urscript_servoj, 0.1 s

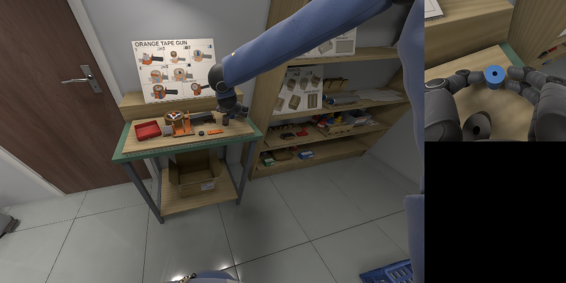R joints 125 16 -127 116 -70 -27 -69, 855 -85 46, 74 -19 -65, -25 -97 0, 41, tips 0 -32 159, 15 31 161, -15 31 161. Torso joints 447. Base. Camera 140 0 451, 75 3 -66, 4 -100 0
servoj([2.1886, 0.2750, -2.2089, 2.0171, -1.2205, -0.4688, -1.2084])
rq_move(187)
set_thumb([0.000, -0.032, 0.159])
set_index([0.015, 0.031, 0.161])
set_middle([-0.015, 0.031, 0.161])
set_torso([0.447])
set_base([0.000, 0.000, 0.0000])

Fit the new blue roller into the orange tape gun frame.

servoj([2.1891, 0.2761, -2.2088, 2.0186, -1.2192, -0.4707, -1.2087])
rq_move(190)
set_thumb([0.000, -0.029, 0.159])
set_index([0.015, 0.028, 0.161])
set_middle([-0.015, 0.029, 0.160])
set_base([0.000, 0.000, 0.0002])
